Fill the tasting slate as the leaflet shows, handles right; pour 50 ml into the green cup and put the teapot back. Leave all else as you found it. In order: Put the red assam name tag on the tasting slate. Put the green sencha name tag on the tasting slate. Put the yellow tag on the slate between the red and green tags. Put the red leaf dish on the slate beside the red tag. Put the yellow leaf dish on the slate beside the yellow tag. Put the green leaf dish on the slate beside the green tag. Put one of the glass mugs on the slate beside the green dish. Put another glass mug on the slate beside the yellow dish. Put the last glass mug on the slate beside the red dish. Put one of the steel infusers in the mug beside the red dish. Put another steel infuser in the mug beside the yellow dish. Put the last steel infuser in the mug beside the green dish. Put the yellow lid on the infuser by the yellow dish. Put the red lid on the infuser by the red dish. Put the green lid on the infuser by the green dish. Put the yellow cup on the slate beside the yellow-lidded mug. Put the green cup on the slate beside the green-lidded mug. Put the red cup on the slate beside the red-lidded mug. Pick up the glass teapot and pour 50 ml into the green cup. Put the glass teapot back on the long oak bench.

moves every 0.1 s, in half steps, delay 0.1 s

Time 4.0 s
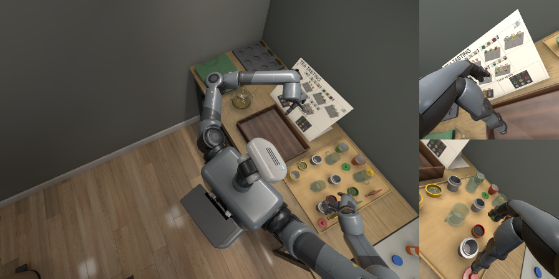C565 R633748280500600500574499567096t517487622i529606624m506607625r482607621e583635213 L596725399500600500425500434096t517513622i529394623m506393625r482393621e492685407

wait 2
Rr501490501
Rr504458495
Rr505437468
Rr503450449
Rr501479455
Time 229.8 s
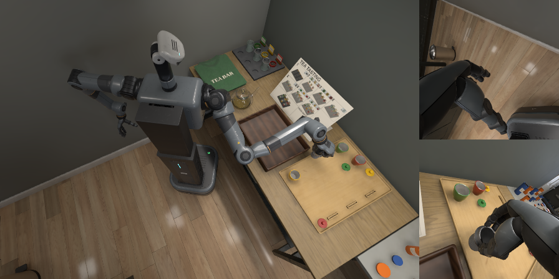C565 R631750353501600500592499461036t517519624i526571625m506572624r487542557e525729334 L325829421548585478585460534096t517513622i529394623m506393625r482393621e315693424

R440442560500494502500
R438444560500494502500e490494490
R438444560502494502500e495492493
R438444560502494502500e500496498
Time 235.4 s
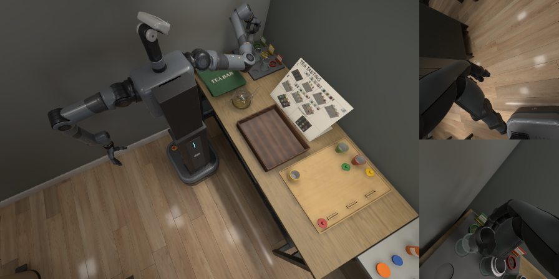C565 R554745578502600500582499557036t517519624i526571625m506572624r487542557e535718474 L320829369551585514544460581096t517513622i529394623m506393625r482393621e311693364

R500522500e498510494
hold
hold
hold
R503508500
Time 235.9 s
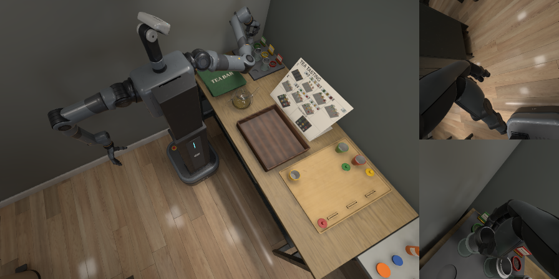C565 R554747579502600501582498557036t517519624i526571625m506572624r487542557e535719474 L320829369551585514544460581096t517513622i529394623m506393625r482393621e311693364

R505516503t501517496m500495499r500501499
R504520502
R501516502
R500508500
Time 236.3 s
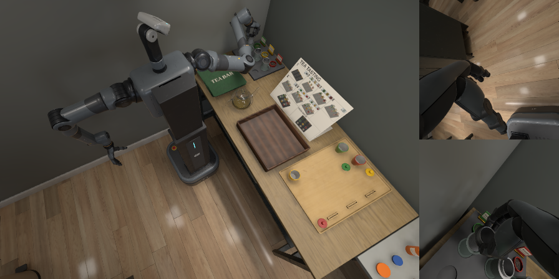C565 R555751579502600501582498557036t516519623i526571625m506573625r486543556e535720474 L320829369551585514544460581096t517513622i529394623m506393625r482393621e311693364

hold
hold
R500512500
R500524500
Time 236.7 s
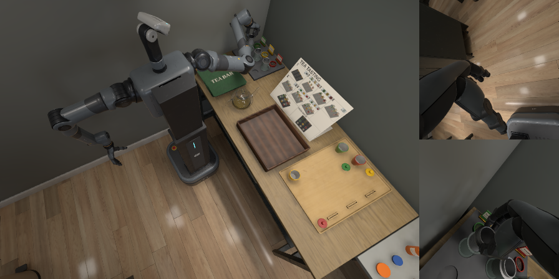C565 R555751579502600501582498557036t516519623i526571625m506573625r486543556e535721473 L320829369551585514544460581096t517513622i529394623m506393625r482393621e311693364

R500534500
R500536500
R500532500
R499524498t503516497i499490498m500494499
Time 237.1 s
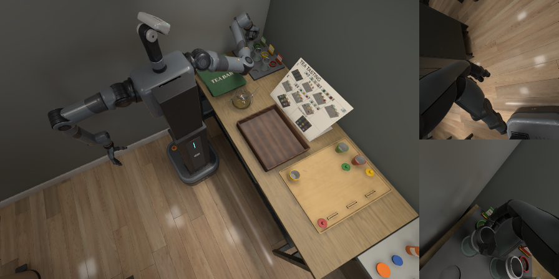C565 R555759579502600501582498557036t516519623i526571625m506573625r486543556e534723473 L320829369551585514544460581096t517513622i529394623m506393625r482393621e311693364

R499512498
R500504500
hold
hold
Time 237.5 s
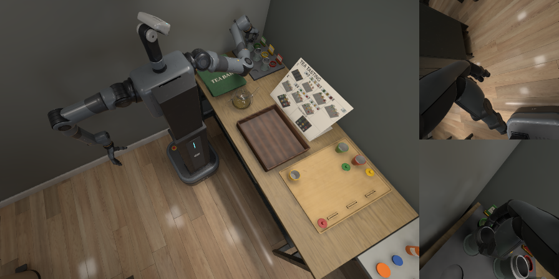C565 R555761579502600501582498557036t517519623i526571625m506573625r486543556e533724473 L320829369551585514544460581096t517513622i529394623m506393625r482393621e311693364

hold
Rt501508499i500495499m500497499
R500500500500498500500t500501500i500499500m500499500
Rt500499500i500501500m500501500
R500500500500500500500t500499500i500502500m500502500
Rt500499500i500502500m500503500
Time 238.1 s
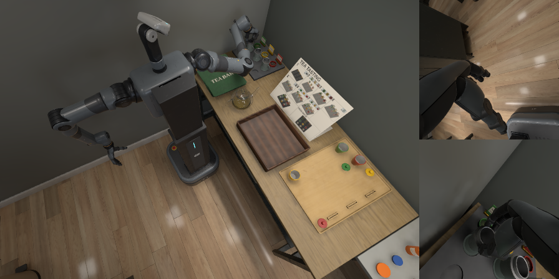C565 R555761579502600501582498558041t517517623i526574625m506574625r486543556e533724472 L320829369551585514544460581096t517513622i529394623m506393625r482393621e311693364

R500498500t500498500i500503500m500503500
R500484500t500493500i501508500m500509500r500498504
R500466500t500495500m500507500r500497506
R505446496m500504500r500498507e510478502
R509430490500502500500r500499506e513472503
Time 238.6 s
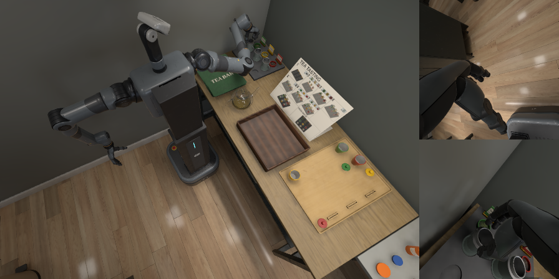C565 R555756579502600501582498558053t516511623i527581625m506582625r487540561e534722473 L320829369551585514544460581096t517513622i529394623m506393625r482393621e311693364

R520420478498504501500r500500504
R530416467498504501500r500500503
R539420457500506500500
R544422450500508500500
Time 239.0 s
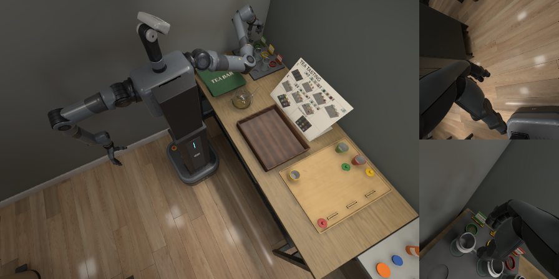C565 R560739573501600501583498556054t516511623i527582625m506582625r487540566e537717470 L320829369551585514544460581096t517513622i529394623m506393625r482393621e311693364

R547422448498508501500
R546422449498506501500e512478483
R547422450500506500500e511476485
R547424450499506498500e509476489
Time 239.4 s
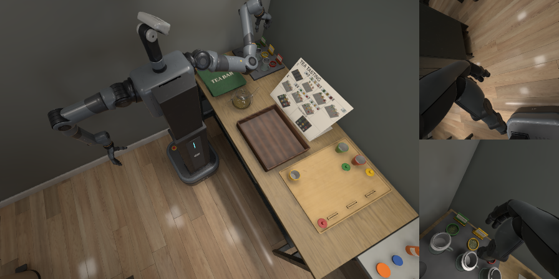C565 R570723562501600501586499551054t516511623i527582625m506582625r487540567e539714466 L320829369551585514544460581096t517513622i529394623m506393625r482393621e311693364

R543432454497506500500e508478494
R535442461498506501500
R524458472
R516472482500504500500
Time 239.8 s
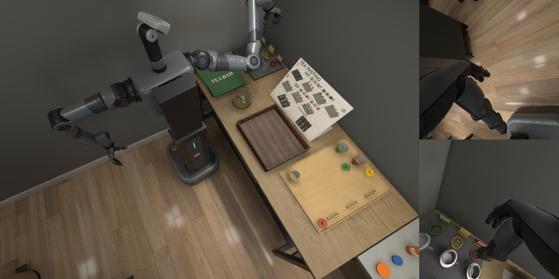C565 R579709553500600501588499548054t516511623i527582625m506582625r487540567e540710465 L320829369551585514544460581096t517513622i529394623m506393625r482393621e311693364

R508486491
R503496497
hold
hold
hold
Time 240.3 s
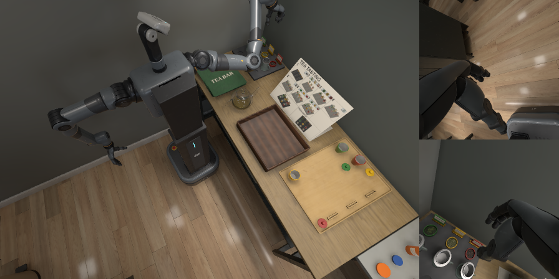C565 R580706551500600501588499547054t516511623i527582625m506582625r487540567e541709465 L320829369551585514544460581096t517513622i529394623m506393625r482393621e311693364

B497500499
B490500498
B483500496
B476500495
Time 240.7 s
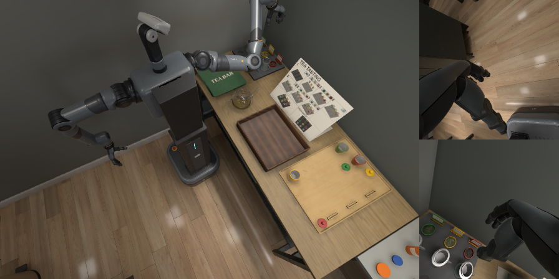C565 R583706548501600500589499546054t516511623i527582625m506582625r487540567e543709461 L322829366551585514544460581096t517513622i529394623m506393625r482393621e312693361

B470500493
B464500492
B458500490
B452500489
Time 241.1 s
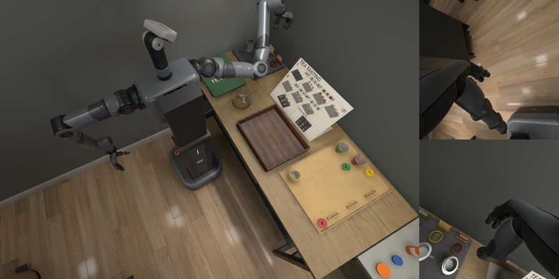C565 R594706531501600500590499544054t516511623i527582625m506582625r487540567e552709446 L329829356551585512546460579096t517513622i529394623m506393625r482393621e319693351

B447501488
B442501486
B438501485
B434501486
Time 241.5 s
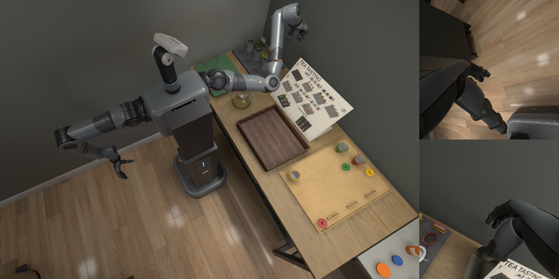C565 R612706503501600500592499540054t516511623i527582625m506582625r487540567e566709420 L339829339552585510549460577096t517513622i529394623m506393625r482393621e329693335

B431501485
B429501484
B428501484
B427501483
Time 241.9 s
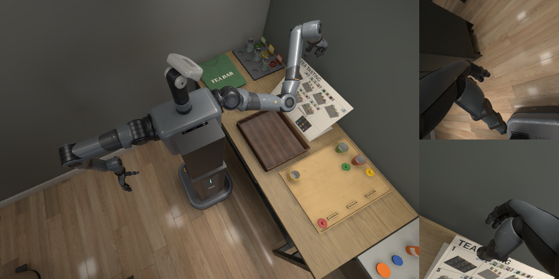C565 R631706468501600500593499536054t516511623i527582625m506582625r487540567e582709388 L352829318552585508553460575096t517513622i529394623m506393625r482393621e341693314

B427501483
B427501483
B428501483
B430501483
